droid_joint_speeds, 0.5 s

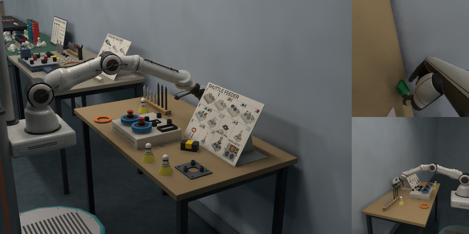R joints 6 66 47 -47 24 -11, 960 -182 44, 19 -61 -77, 95 30 -1, 29, tips 22 32 177, 22 101 178, 9 62 105, -14 58 94, -31 55 84. Torso joints 444. Base. Camera -409 -1990 875, 49 80 -35, 86 -52 0

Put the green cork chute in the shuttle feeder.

[0.03, 0.14, -0.14, 0.01, 0.00, -0.01, 0.86, 0.000, 0.015, 0.001, 0.000, -0.016, 0.000, 0.000, 0.000, 0.000, 0.000, 0.000, 0.000, 0.000, 0.000, 0.000, 0.000, 0.000, 0.000, 0.000]
